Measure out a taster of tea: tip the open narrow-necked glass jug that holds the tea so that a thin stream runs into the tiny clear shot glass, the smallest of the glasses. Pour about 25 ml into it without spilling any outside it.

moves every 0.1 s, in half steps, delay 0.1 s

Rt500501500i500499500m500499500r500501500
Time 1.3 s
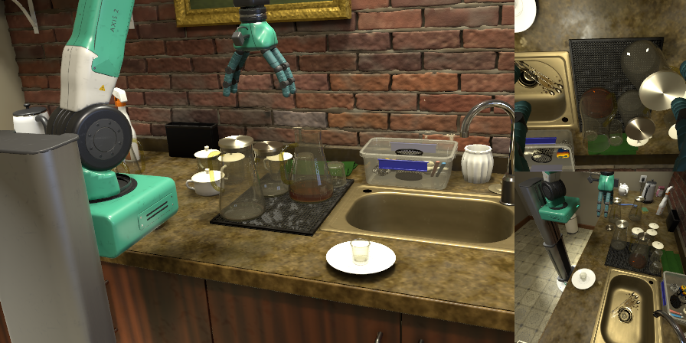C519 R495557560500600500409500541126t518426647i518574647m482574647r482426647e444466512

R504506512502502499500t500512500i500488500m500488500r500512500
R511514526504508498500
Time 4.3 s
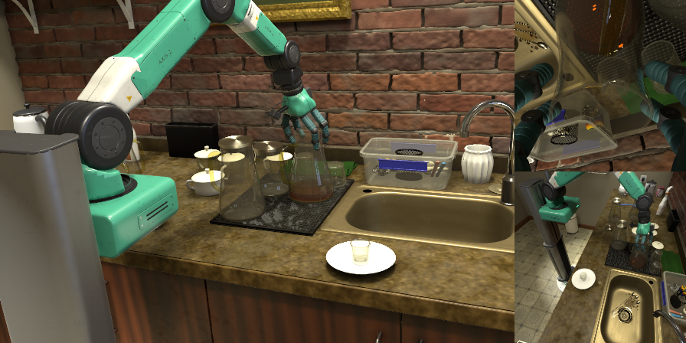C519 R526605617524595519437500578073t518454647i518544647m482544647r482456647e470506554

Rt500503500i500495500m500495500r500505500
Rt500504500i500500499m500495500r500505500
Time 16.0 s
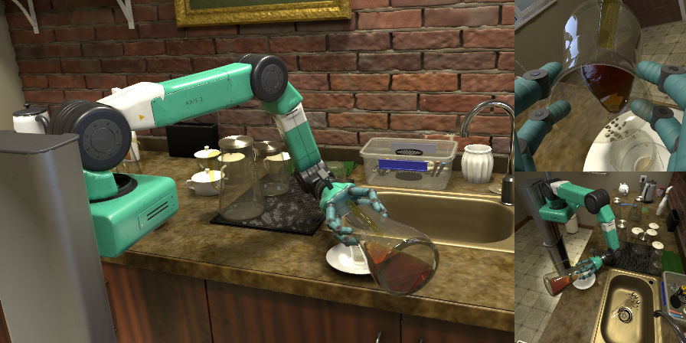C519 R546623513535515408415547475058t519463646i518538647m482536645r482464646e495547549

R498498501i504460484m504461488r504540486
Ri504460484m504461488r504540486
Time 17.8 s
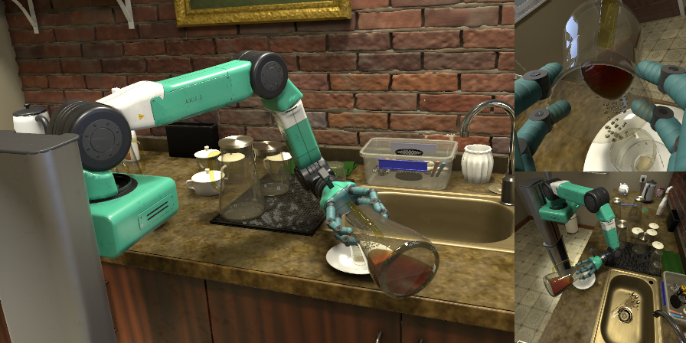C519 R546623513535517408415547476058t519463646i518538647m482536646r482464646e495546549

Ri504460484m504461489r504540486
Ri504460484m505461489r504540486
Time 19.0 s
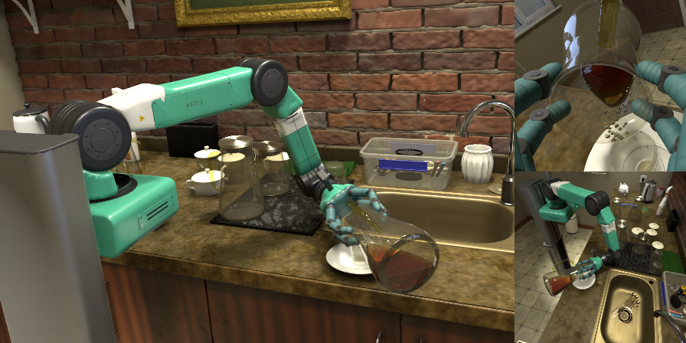C519 R546623513535509407416547473058t519463646i518538647m482536646r482464646e495551549

R498498501492500498500i504460484m505461489r504540486
Ri504460484m505461489r504540486
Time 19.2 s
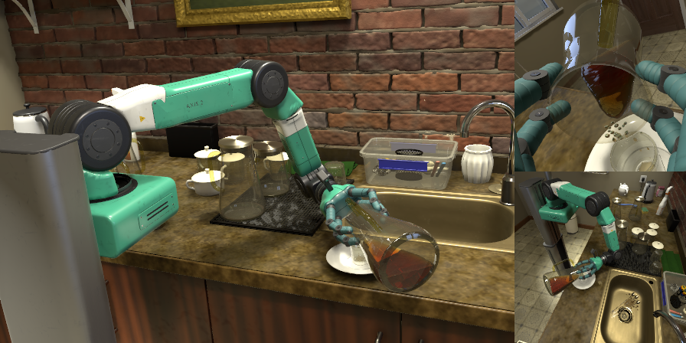C519 R546623513535508407416547472058t519463646i518538647m482536646r482464646e495552549

Ri504460484m505461489r504540486
Ri504460484m505461489r504540486
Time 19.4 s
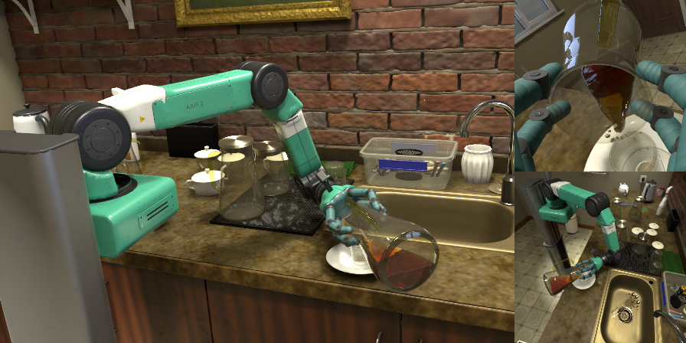C519 R546623514535507407416547472058t519463646i518538647m482536646r482464646e495552550

Ri504460484m505461489r504540486
Ri504460484m505461489r505540486
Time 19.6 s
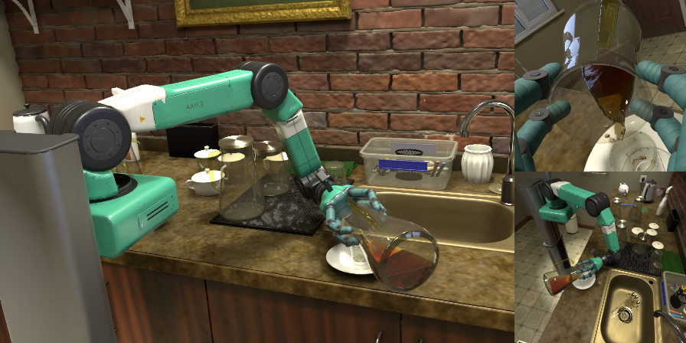C519 R546623514535507407416547472058t519463646i518538647m482536646r482464646e495552550

Ri504460484m505461489r505540486
Ri504460484m505461489r505540486
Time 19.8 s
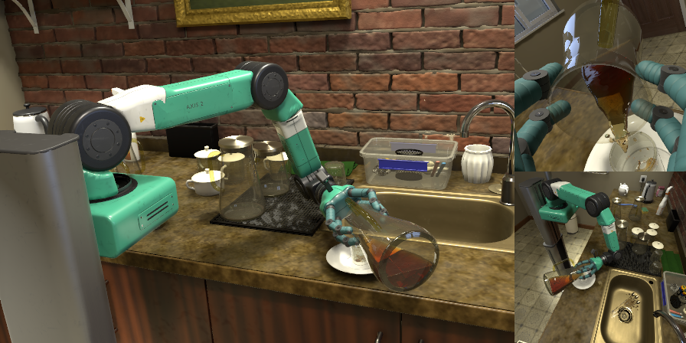C519 R546623514535507407416547472058t519463646i518538647m482536646r482464646e495552550

Ri504460484m505461489r505540486
Ri504460484m505461489r505540486
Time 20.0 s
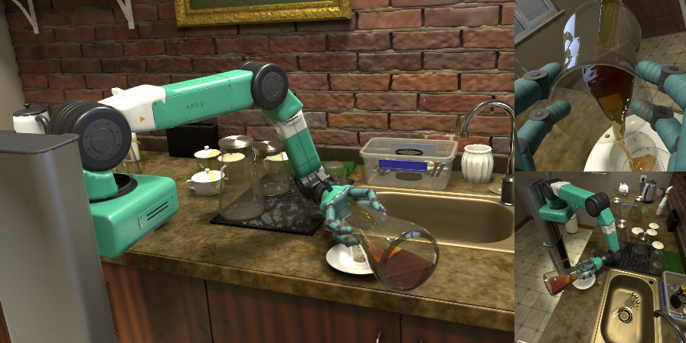C519 R546623514535507407416547472058t519463646i518538647m482536646r482464646e495552550

Ri504460484m505461489r505540486
Ri504460484m505461489r505540486
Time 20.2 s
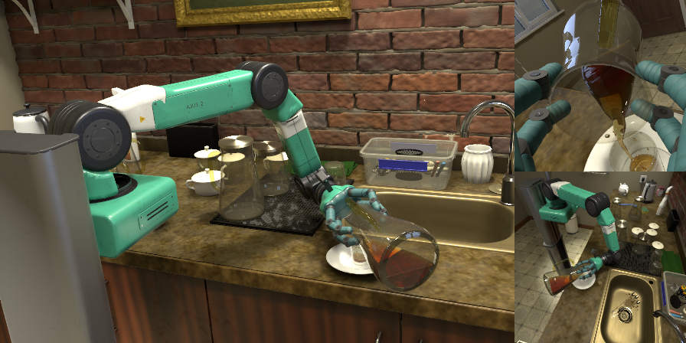C519 R546623514535507407416547472058t519463646i518538647m482536646r482464646e495552550

Ri504460484m505461489r505540486
Ri504460484m505461489r505540486
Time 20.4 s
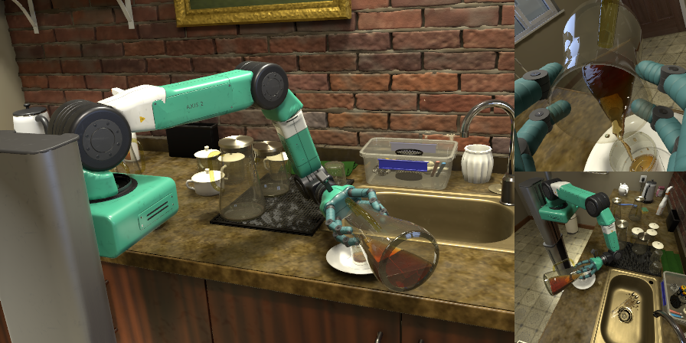C519 R546623514535507407416547472058t519463646i518538647m482536646r482464646e495552550

Ri504460484m505461489r505540486
Ri504460484m505461489r505540486
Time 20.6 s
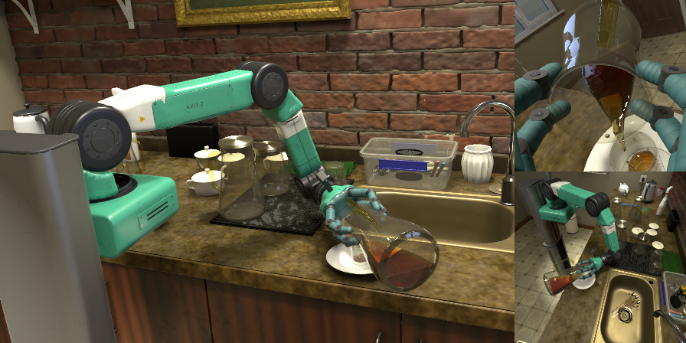C519 R546623514535507407416547472058t519463646i518538647m482536646r482464646e495552550

Ri504460483m505461489r505540486
Ri504460483m505461489r505540486
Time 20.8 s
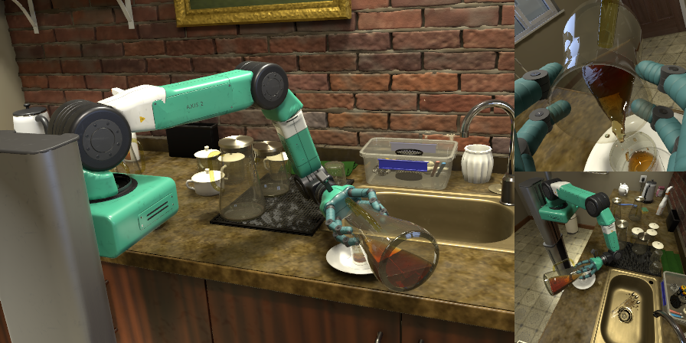C519 R546623514535507407416547472058t519463646i518538647m482536646r482464646e495552550

Ri504460484m505461490r505540487
Ri504460484m505461489r505540486
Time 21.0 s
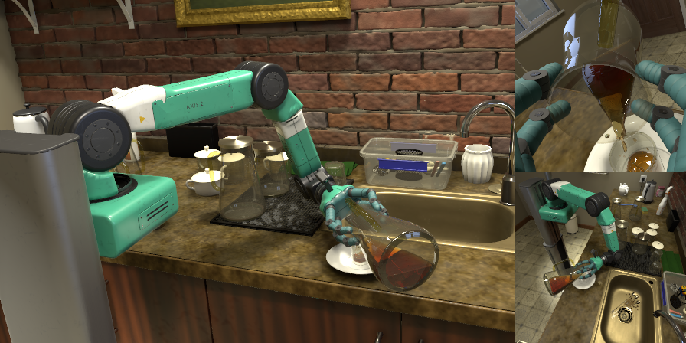C519 R546623514535507407416547472058t519463646i518538646m482536646r482464646e495552550

R500496500495500498500i504460484m505461489r505540486
Ri504460484m505461489r505540486
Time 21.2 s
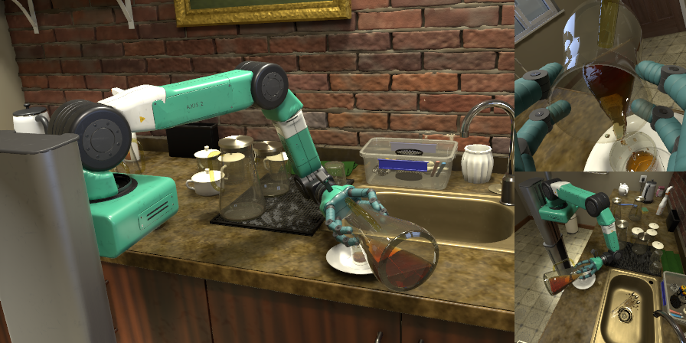C519 R546623514535507407416547472058t519463646i518538646m482536646r482464646e495552550

Ri504460484m505461489r505540486
R497498499i505460484m505461489r505540486
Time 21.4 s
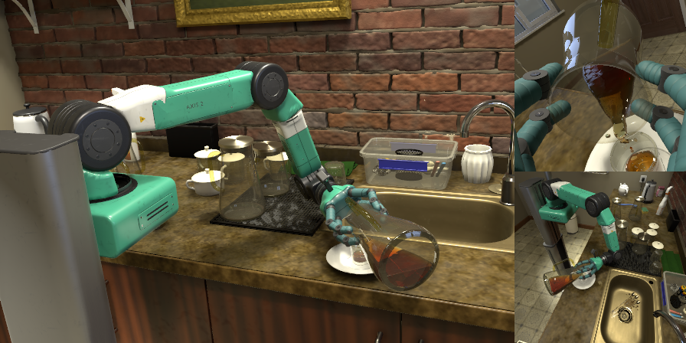C519 R546623514535506407416547472058t519463646i518538646m482536646r482464646e495552550

Ri505460484m505461489r505540486
Ri505460484m505461489r505540486
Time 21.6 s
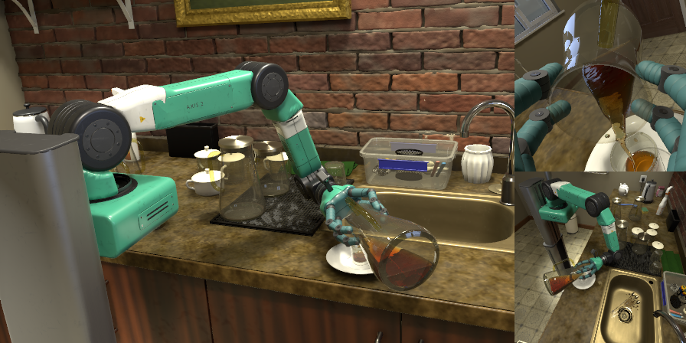C519 R546623514535506407416547472058t519463646i518538646m482536646r482464646e495552550

Ri505460484m505461489r505540486
Ri505460484m505461489r505540486
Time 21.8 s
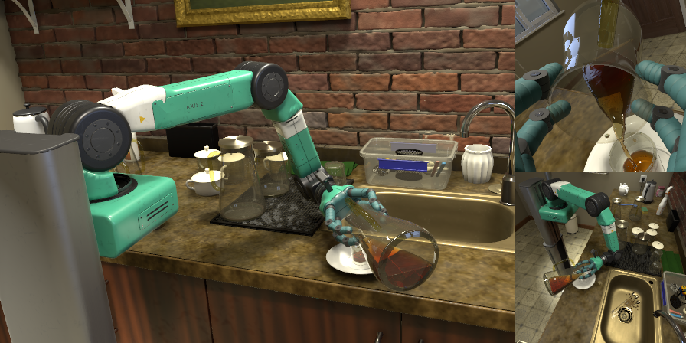C519 R546623514535506407416547472058t519463646i518538646m482536646r482464646e495552550

Ri505460484m505461490r505540487
Ri505460484m505461490r505540487
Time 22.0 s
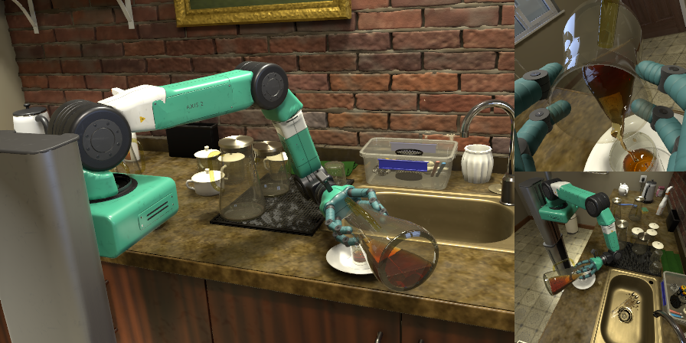C519 R546623514535506407416547472058t519463646i518538646m482536646r482464646e495552550

Ri505460484m505461489r505540486
Ri505460484m505461489r505540486
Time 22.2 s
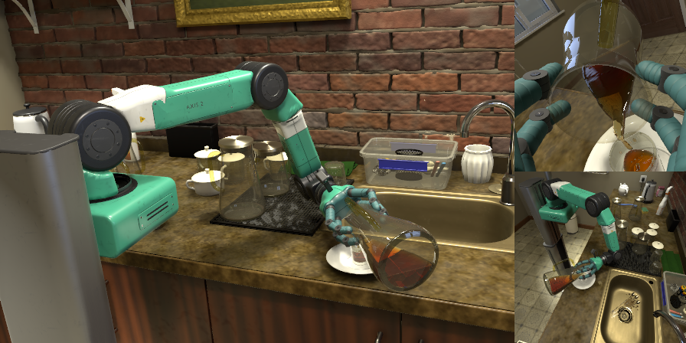C519 R546623514535506407416547472058t519463646i518538646m482536646r482464646e495552550

Ri505460484m505461489r505540486
Ri505460484m505461490r505540487
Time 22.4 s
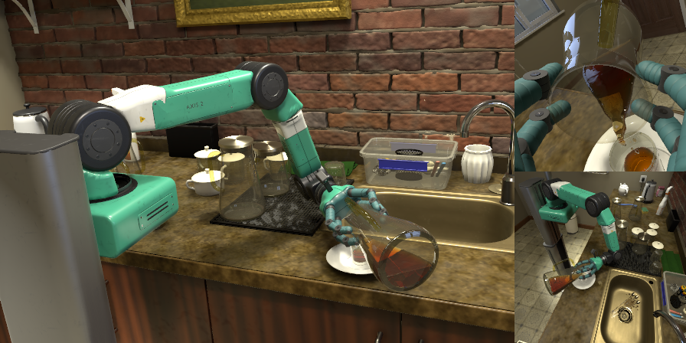C519 R546623514535506407416547472058t519463646i518538646m482536646r482465646e495552550

Ri505460484m505461490r505540487
Ri505460483m505461489r505540486
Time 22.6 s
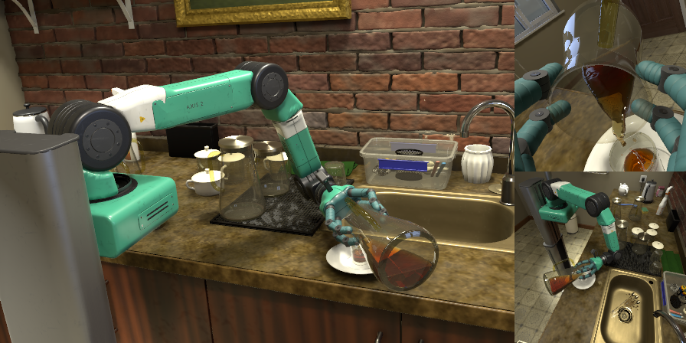C519 R546623514535506407416547472058t519463646i518538646m482536646r482465646e495552550

Ri505460484m505461489r505540486
Ri505460483m505461489r505540486
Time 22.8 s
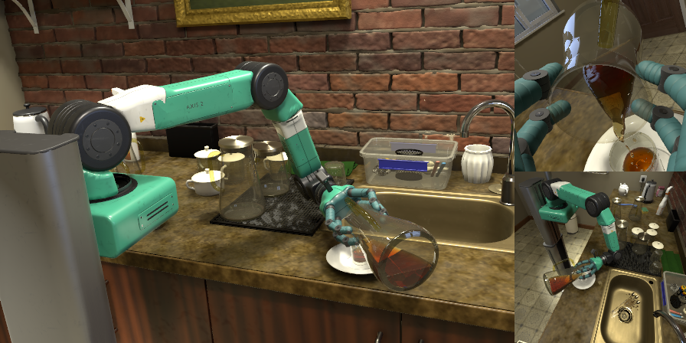C519 R546623514535506407416547472058t519463646i518538646m482536646r482465646e495552550

Ri505460484m505461490r505540487
Ri505460484m505461490r505540487
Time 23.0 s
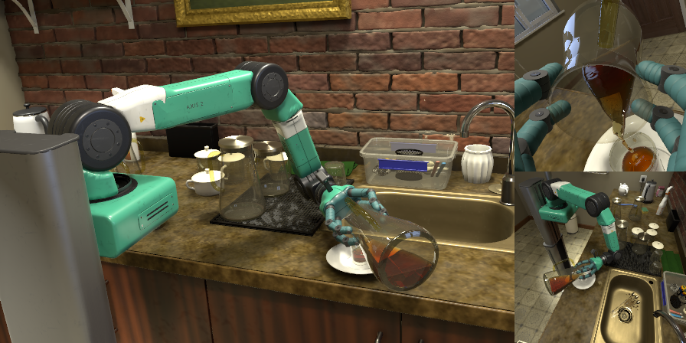C519 R546623514535506407416547472058t519463646i518538646m482536646r482465646e495552550

Ri505460484m505461490r505540487
Ri505460483m505461489r505540486
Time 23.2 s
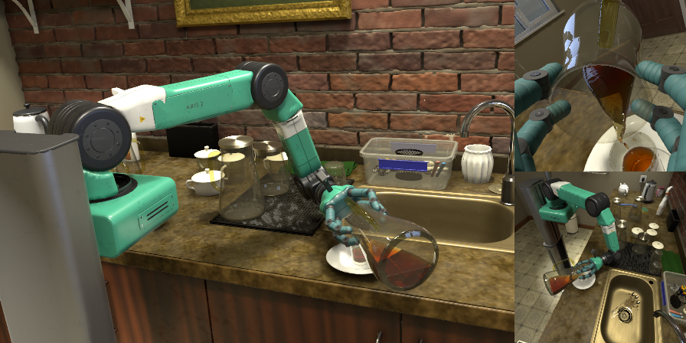C519 R546623514535506407416547472058t519463646i518538646m482536646r482465646e495552550

Ri505460483m505461489r505540486
Ri505460484m505461490r505540487
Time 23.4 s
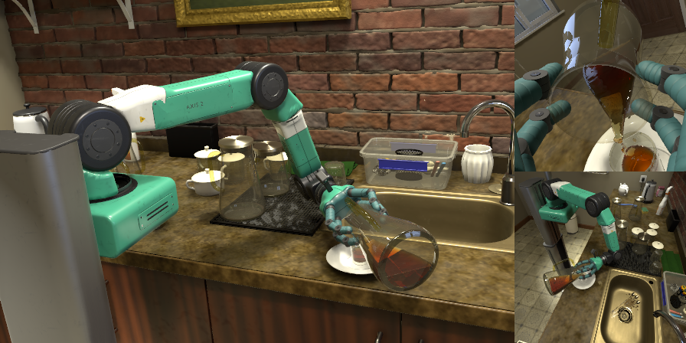C519 R546623514535506407416547472058t519463646i518538646m482536646r482465646e495552550

Ri505460484m505461490r505540487
Ri505460484m505461489r505540486
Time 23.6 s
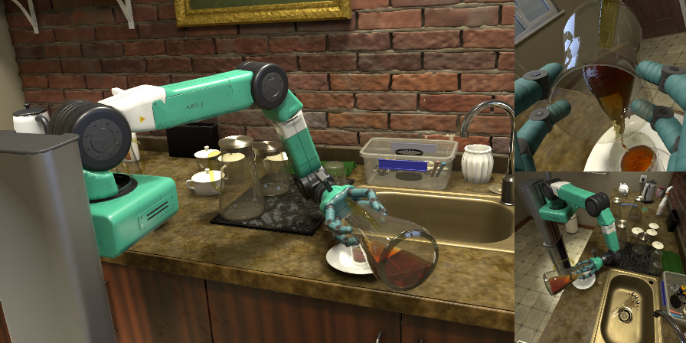C519 R546623514535506407416547472058t519463646i518538646m482536646r482465646e495552550

Ri505460484m505461489r505540486
Ri505460484m505461490r505540487
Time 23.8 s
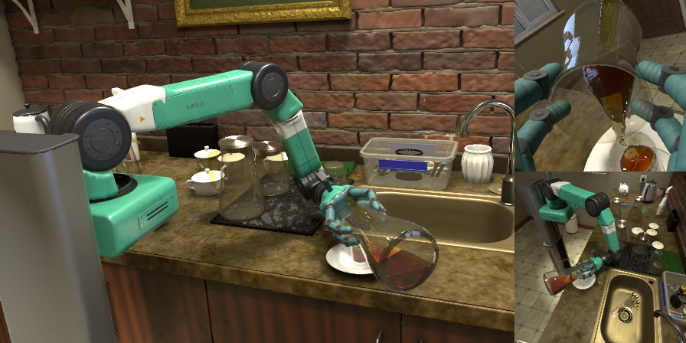C519 R546623514535506407416547472058t519463646i518538646m482536646r482465646e495552550

Ri505460484m505461490r505540487
Ri505460484m505461490r505540487
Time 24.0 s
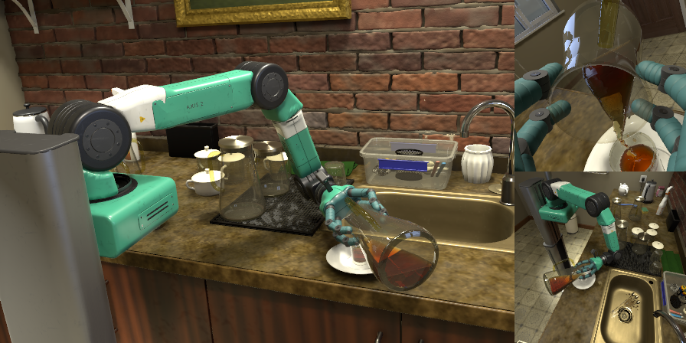C519 R546623514535506407416547472058t519463646i518538646m482536646r482465646e495552550

Ri505460484m505461490r505540487
Ri505460483m505461489r505540486
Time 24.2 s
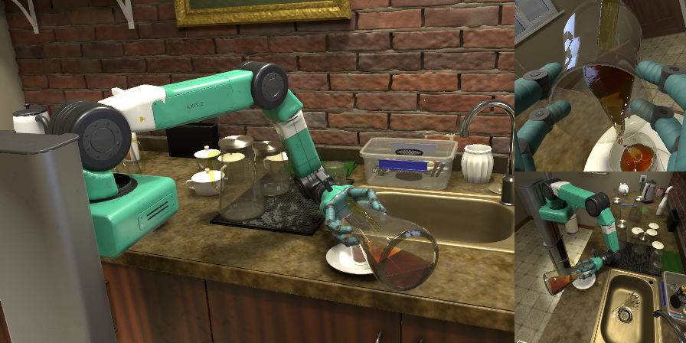C519 R546623514535506407416547472058t519463646i518538646m482536646r482465646e495552550

Ri505460484m505461489r505540486
Ri505460484m505461490r505540487
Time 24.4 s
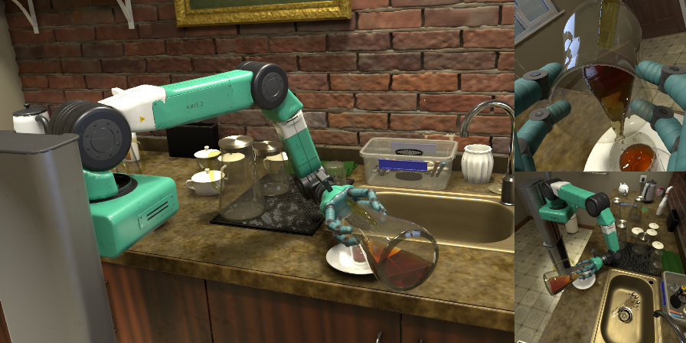C519 R546623514535506407416547472058t519463646i518538646m482536646r482465646e495552550

Ri505460484m505461490r505540487
Ri505460484m505461490r505540487
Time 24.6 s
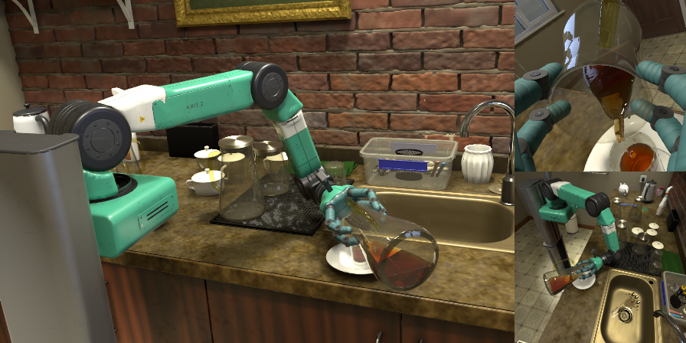C519 R546623514535506407416547472058t519463646i518538646m482536646r482465646e495552550

Ri505460483m505461489r505540486
Ri505460483m505461489r505540486
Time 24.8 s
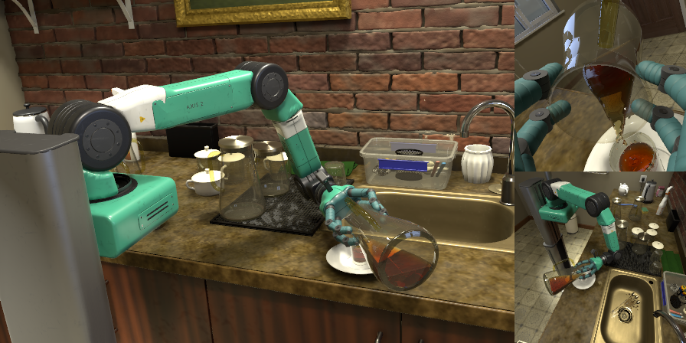C519 R546623514535506407416547472058t519463646i518538646m482536646r482465646e495552550

Ri505460484m505461490r505540487
Ri505460484m505461490r505540487
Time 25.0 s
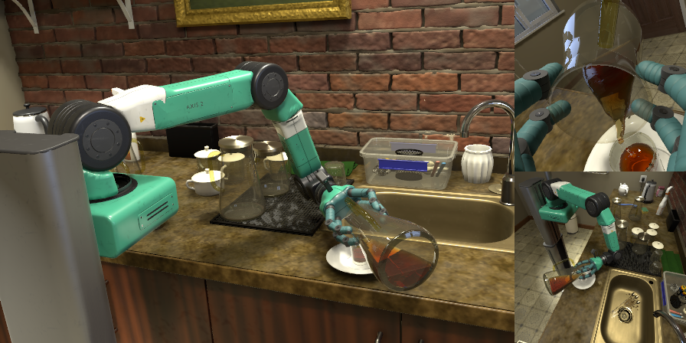C519 R546623514535506407416547472058t519463646i518538646m482536646r482465646e495552550

Ri505460484m505461490r505540487
Ri505460483m505461489r505540486
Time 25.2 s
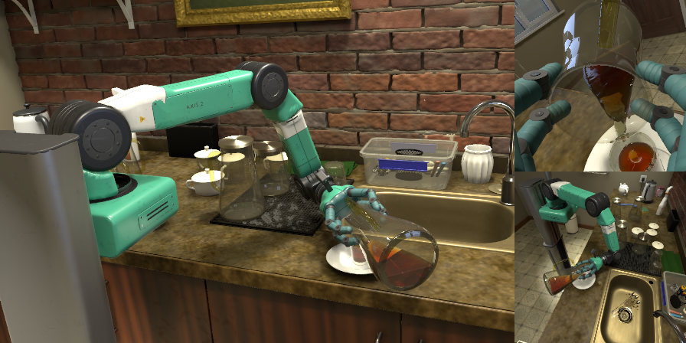C519 R546623514535506407416547472058t519463646i518538646m482536646r482465646e495552550

Ri505460483m505461489r505540486
R500498500497500499500i505460484m505461490r505540487
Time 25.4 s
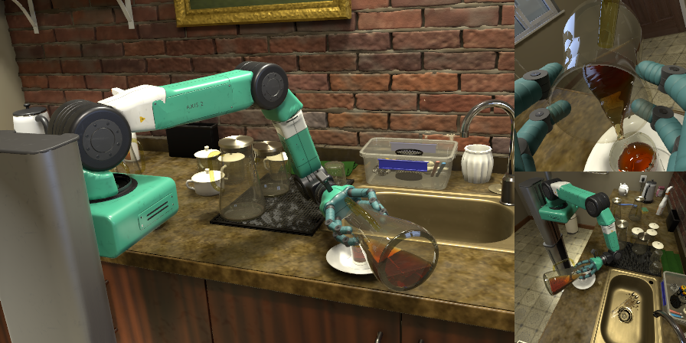C519 R546623514535506407416547472058t519463646i518538646m482536646r482465646e495552550

R499496498505500502500i505460484m505461490r505540487
R499496498511500503500i505460484m505461490r505540487
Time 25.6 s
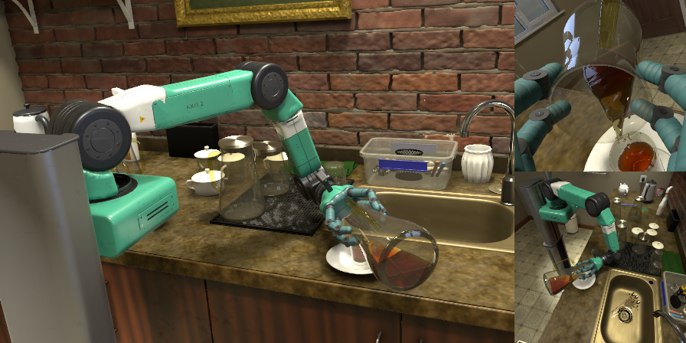C519 R546623514535507407416547472058t519463646i518538646m482536646r482465646e495552550

Ri505460484m505461489r505540486
Ri505460484m505460489r505540486
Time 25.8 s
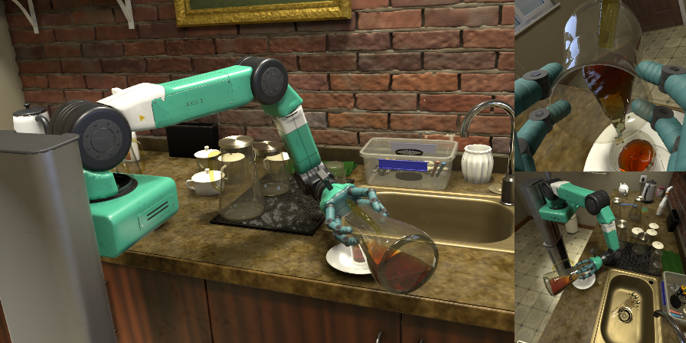C519 R546623513535512407415547474058t519463646i518538646m482536646r482465646e495549549

Ri505460484m505461490r505540487
Ri505460484m505461490r505540487
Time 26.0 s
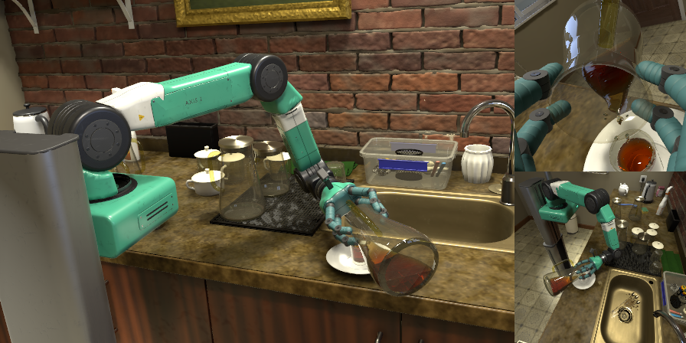C519 R546623513535514407415547475058t519463646i518538646m482536646r482465646e495548549

Ri505460484m505461490r505540487
Ri505460484m505460489r505540486
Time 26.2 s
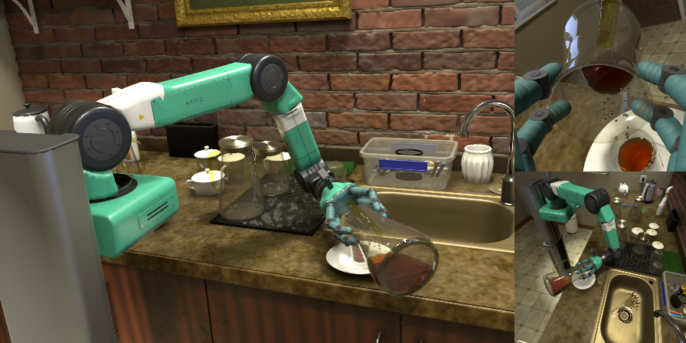C519 R546623513535514407415547475058t519463646i518538646m482536646r482465646e495548549

Ri505460484m505460489r505540486
R499490498500500500500i505460484m505461490r505540487
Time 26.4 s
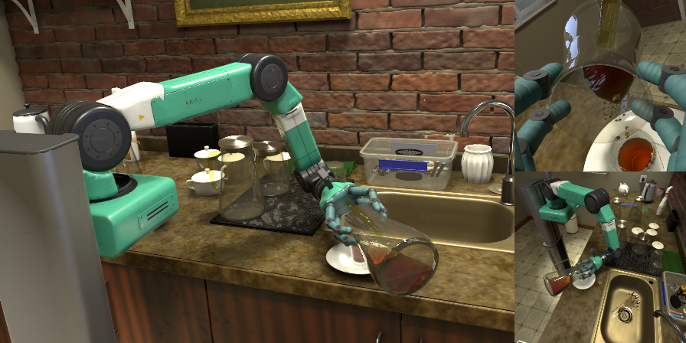C519 R546623513535514407415547475058t519463646i518538646m482536646r482465646e495548549

R500476496504500503500i505460484m505461490r505540487
R502456495512500505500i505460483m505461489r505540486
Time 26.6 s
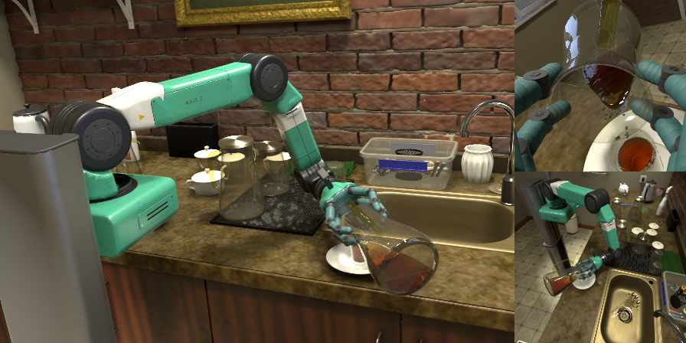C519 R546623513535515407415547476058t519463646i518538646m482536646r482465646e495547549

R501438493520502508500i505460483m505461489r505540486
R502426495527502508500i505460484m505461490r505540487
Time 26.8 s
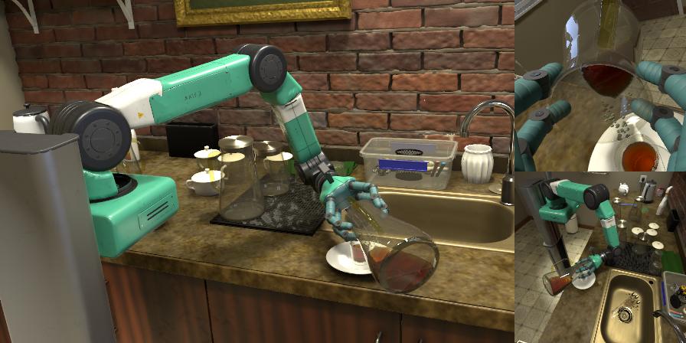C519 R546620513535518408414546477058t518463646i518538646m482536646r482465646e495540548

R499424498528504510500i505460484m505461490r505540487
R499426507530504509500i505460484m505460489r505540487
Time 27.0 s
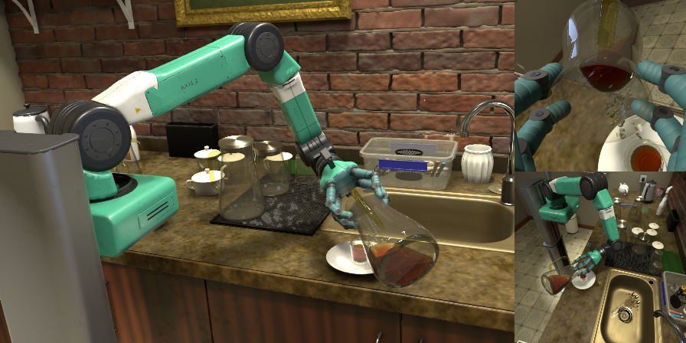C519 R546614512533528410413545482058t518463646i518538646m482536646r482465646e494528544

R497428515530506509500i505460484m505460489r505540487
R495432521530508509500i505460484m505460489r505540487
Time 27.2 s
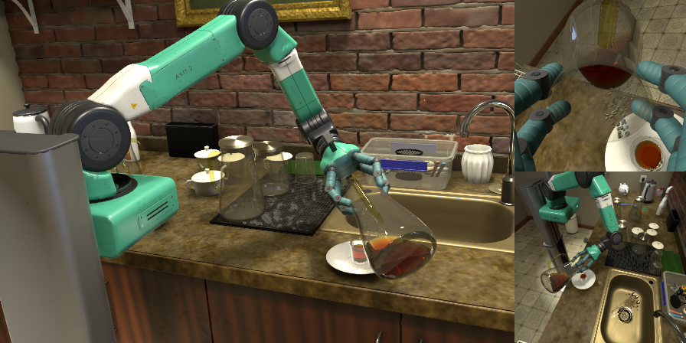C519 R546605513530543415410543490058t518463646i518538646m482536646r482465646e491517541

R493438526530508509500i505460484m505461489r505540486
R495444532529510507500i505460484m505460489r505540486
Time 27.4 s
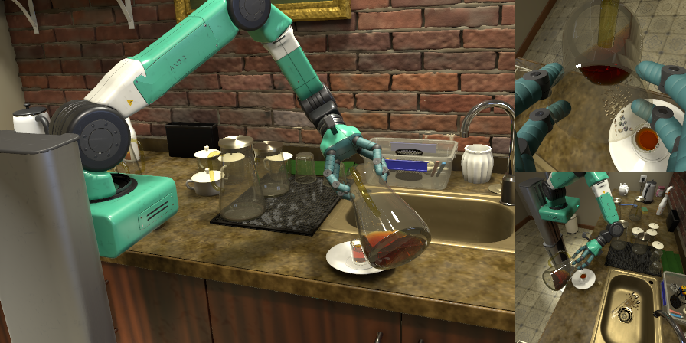C519 R545599515526554420409541497058t518463646i518538646m482536646r482465646e488507537

R492450536531510506500i505460484m505460489r505540487
R492454540531510506500i505460484m505460489r505540487
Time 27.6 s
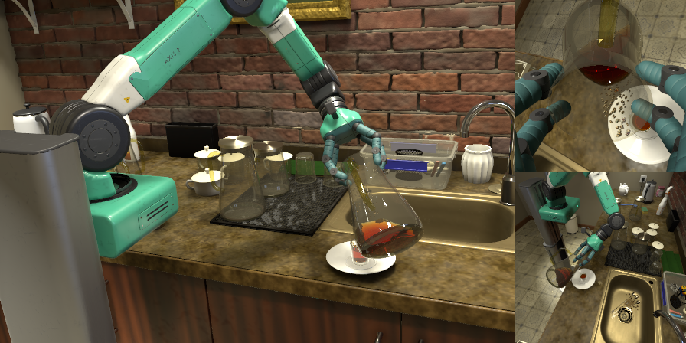C519 R545594518522564427407538505058t518463646i518538646m482536646r482465646e485501534

R491458543531510506500i505460484m505460488r505540486
R490464546531512506500i505460484m505460489r505540487
